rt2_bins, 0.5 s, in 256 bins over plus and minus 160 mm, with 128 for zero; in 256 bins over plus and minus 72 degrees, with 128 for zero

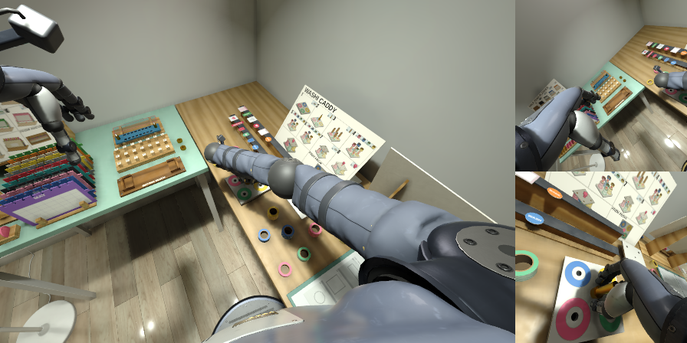R 596 -155 40, -1 0 -100, -21 -98 0, 30, tips 15 24 124, 24 69 125, 6 69 125, -10 41 61, -22 40 55. L 474 173 496, 0 0 -100, -100 0 0, 96, tips 15 12 123, 21 -106 124, 4 -106 125, -13 -107 122, -28 -104 102. Base. Head -20 52. Camera 121 -25 729, 58 -21 -79, -34 -94 0

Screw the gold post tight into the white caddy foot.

0 129 128 128 128 128 148 176 128 128 128 128 128 128 128 128 128 128 128 130 129 127 130 128 128 128 128 128 128 0 128 128 128 128 128 128 128 128 128 128 128 128 128 128 128 128 128 128 128 128
